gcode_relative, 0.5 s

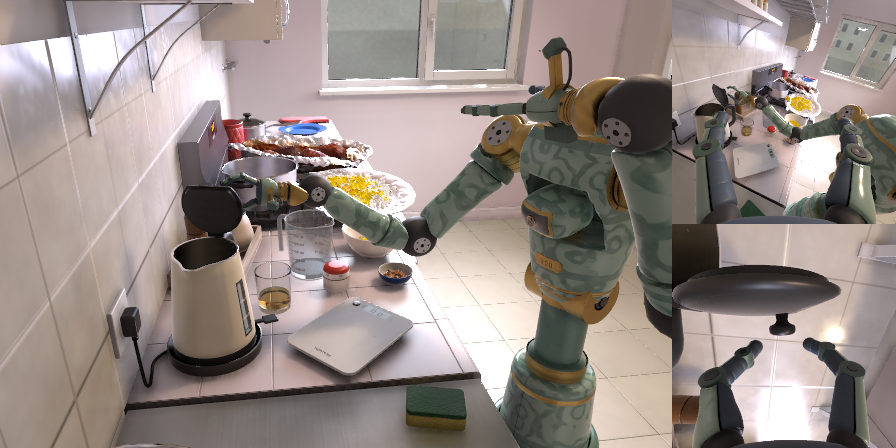R 577 -348 1212, 97 -23 7, -2 21 98, 32, tips 0 -23 96, 0 20 96. L 369 119 1434, -7 -100 -7, -99 5 16, 83, tips 0 50 96, 0 -49 97. Camera 826 558 1531, -44 -81 -39, -88 47 -1

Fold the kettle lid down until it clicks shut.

T1 G91 G1 X17.4 Y-1.8 Z1.4 A0.0 B0.0 C0.0 S35.7
T1 M100 (thumb) 0.0 -2.3 0.8
T1 M100 (index) 0.0 3.6 1.3
